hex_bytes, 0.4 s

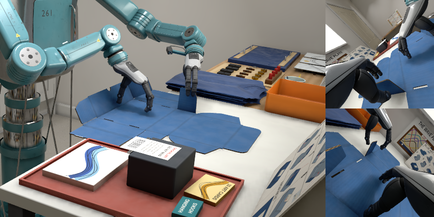R -52 451 1354, -1 100 1, 91 1 -41, 90, tips 16 -6 124, 21 99 126, 4 98 125. L 123 413 1404, 1 95 -31, -2 31 95, 49, tips 15 -15 124, 21 -79 125, 4 -79 125. Base. Camera 1281, 3 32 95, 100 -9 0

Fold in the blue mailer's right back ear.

71C8765DA7F280A7E454A7FB8B780580075A80180274980286973A6186AC7846223037FE8CC800801733801800734800800800800
